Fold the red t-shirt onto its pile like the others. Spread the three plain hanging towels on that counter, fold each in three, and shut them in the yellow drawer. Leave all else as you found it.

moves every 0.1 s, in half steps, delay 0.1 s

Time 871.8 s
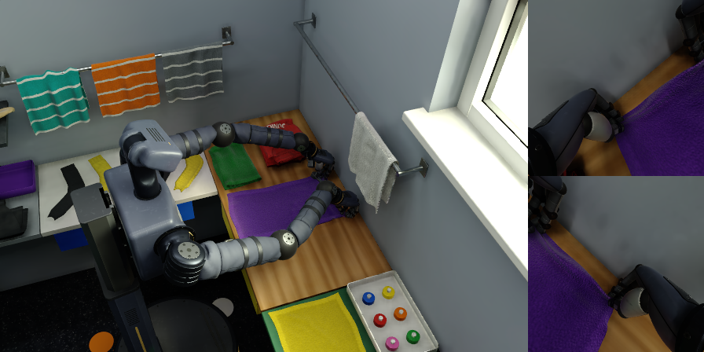C546 R574895580502600501588497548000t515539624i522552626m502549626r487547621l472549609e511838498 L558895627502600500402502479000t515463625i521449626m504448626r488453621l472451609e459823610

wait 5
R501504498 L500498500
R498496499 L497490501
R497490498 L497484501501500498500
R493480495 L496480499
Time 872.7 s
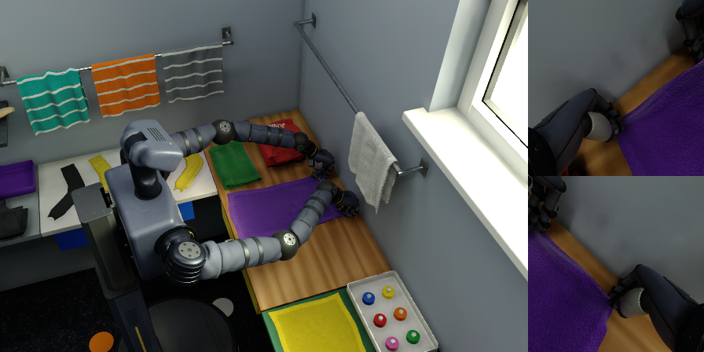C546 R573895579502600501588498548000t515539624i522552626m502549626r487547621l472549609e512838497 L558894627502600500402502479000t515463625i521449626m504448626r488453621l472451609e458821611

R489474495502500497500 L491474496501500496500
R487472494503500495500 L486472495502500494500
R482472495503500492500 L482470495501502491500
R478468493504500491500 L476470493502502489500
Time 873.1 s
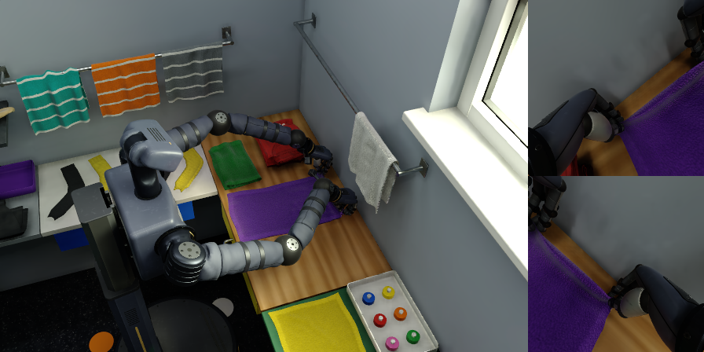C546 R571889578505600503588494548000t515539624i522552626m502549626r487547621l472549609e514837492 L556888627506600502402506479000t515463625i521448626m504448626r488453621l472451609e455814616

R473470489507500490500 L470470491503502488500e461460539
R469470489508500488500t505539478 L466470489502502487500e452472542
R465472488508500484500 L462472488501502484500e447486546
R462472488510500482500 L462472488502502479500
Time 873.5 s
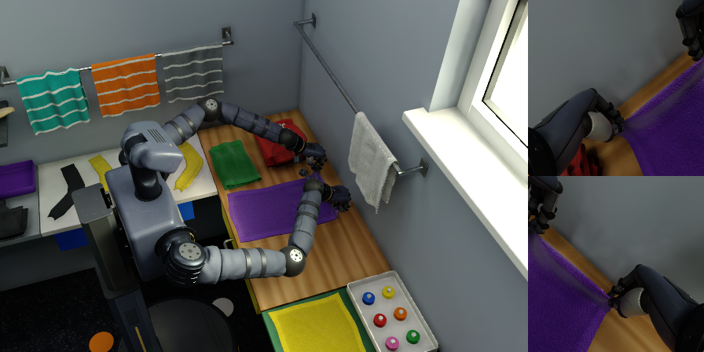C546 R565882577514599508587484547000t515540624i522552626m502549626r487547621l472549609e517839483 L549881625516599504403516481000t515463625i521448626m504448626r488453621l472451609e446806625

R459478486510498482500 L459476486503502478500
R461478486510498482500e503508463 L460478487505504479500
R461482486508500484500e501508470 L462482488504504481500
R463484487508500484500e499510473 L463484490502502482500
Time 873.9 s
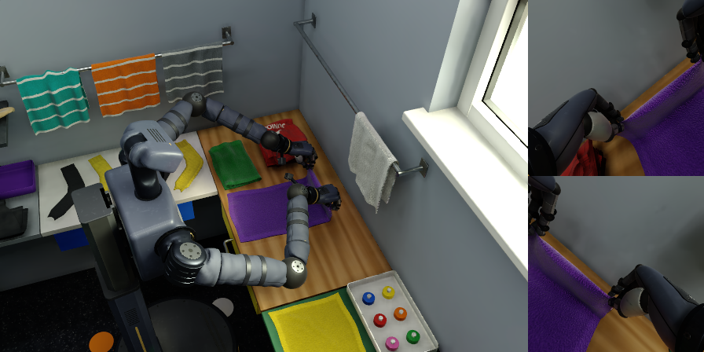C546 R557877574528595516583468546000t515540624i522553626m502549626r487547621l472549609e518842474 L541876622532595506407532483000t515463625i521448626m504448626r488453621l472451609e432808635

R466488489506498487500 L468486490503502485500
R472490491506498492500 L474488492502502489500
R485494494503500495500 L483494496502500494500
hold
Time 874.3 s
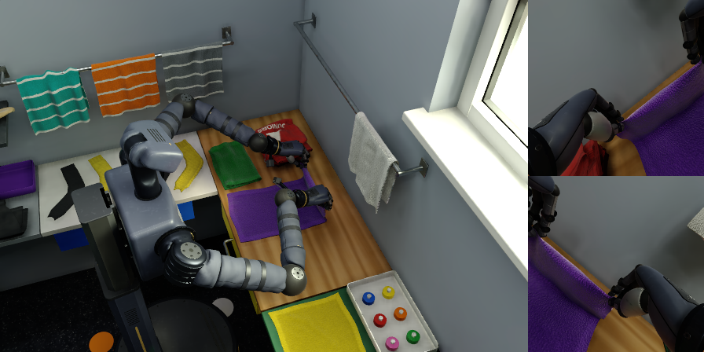C546 R550874572536591521579459545000t515540624i522553626m502549626r487547621l472549609e517844469 L535873620541591507410542485000t515463625i521448626m504448626r488453621l472451609e422814640

hold
hold
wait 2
R500500500 L500500500
R500502500e498496499 L500502500e503494499
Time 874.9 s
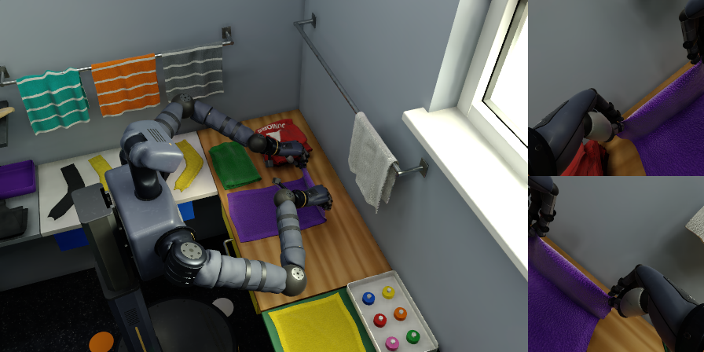C546 R550874572536591520579458544000t515540624i522553626m502549626r487547621l472549609e517844469 L534873620542591507411542485000t515463625i521448626m504448626r488453621l472451609e421815641

Re497490498 Le504492498
Re494488498 Le504492498
Re494486498 Le502492497
Re494482498 Le502492497
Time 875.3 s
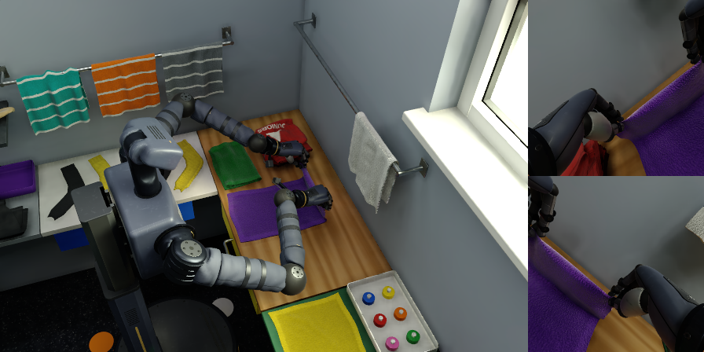C546 R550874572536591520579458544000t515540624i522553626m502549626r487547621l472549609e516842469 L534873620541591507411542485000t515463625i521448626m504448626r488453621l472451609e421813640

Re491480499 Le503490495
Re490478500 Le503490495
Re490476500 Le503490495
Re490478500 Le503490495
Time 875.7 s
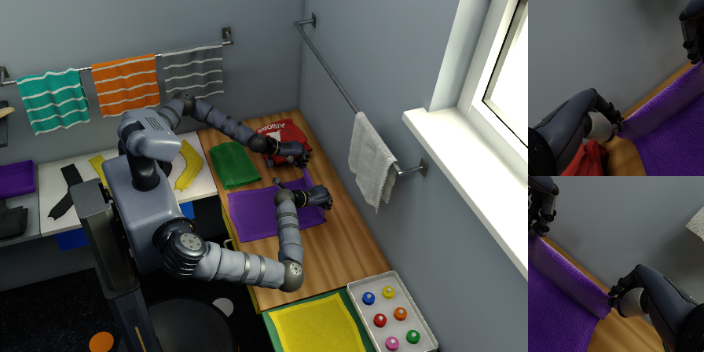C546 R550874572536591520579458544000t515540624i522553626m502549626r487547621l472549609e515838469 L534873620541591507411542485000t515463625i521448626m504448626r488453621l472451609e422811639

Re492480502 Le502490494
Re492480502 Le502490494
Re493482500 Le502492494
Re494486501 Le501494496
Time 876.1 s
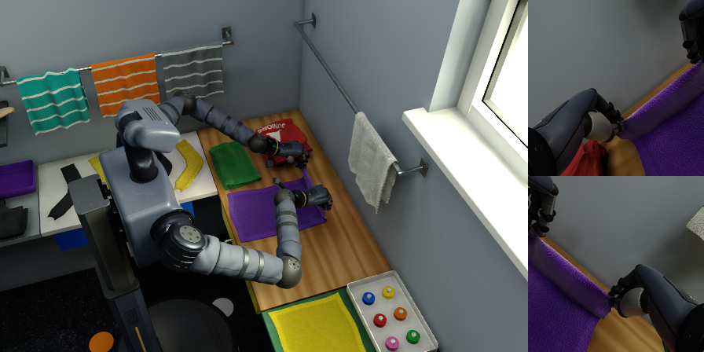C546 R550874572536591520579458544000t515540624i522553626m502549626r487547621l472549609e513833470 L534873620541591507411542485000t515463625i521448626m504448626r488453621l472451609e423808638

R500498500e497490501 L500498500e501494496
Re498492499
hold
hold
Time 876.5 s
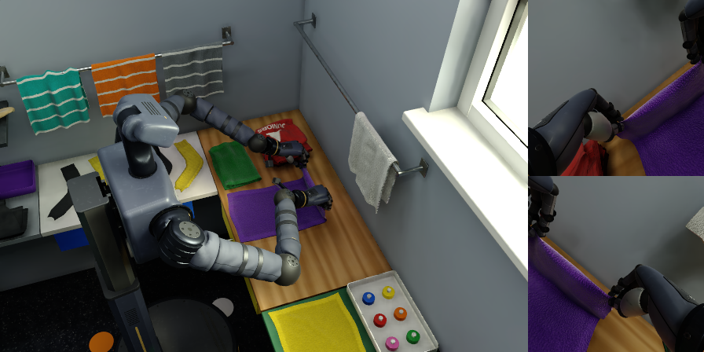C546 R550874572536591520579458544000t515540624i522553626m502549626r487547621l472549609e512830470 L534873620541591507411542485000t515463625i521448626m504448626r488453621l472451609e423807637

R489502495503500495500 L488504497501502496500
R477504491507500490500 L477506491501502488500
R468508490507498486500 L468510490501502484500
R463508490508498484500 L465512491502502482500
